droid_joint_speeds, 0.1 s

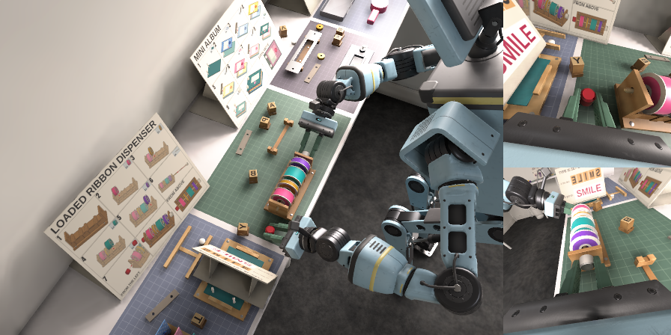R joints 85 -10 -68 72 -99 48 -39, 440 293 53, -13 87 -47, 99 15 -1, 24. L joints -39 55 49 120 -135 17 25, 393 566 20, 85 7 -52, 8 -100 -1, 25. Torso joints 344. Base. Camera 104 1071 1235, 32 -45 -84, -83 -56 -1

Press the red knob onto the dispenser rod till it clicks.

[0.00, 0.00, 0.00, -0.01, 0.00, 0.00, 0.00, 1.00, 0.05, 0.01, -0.04, -0.03, -0.03, -0.02, -0.01, 0.69, 0.000, 0.000, 0.000, 0.00]
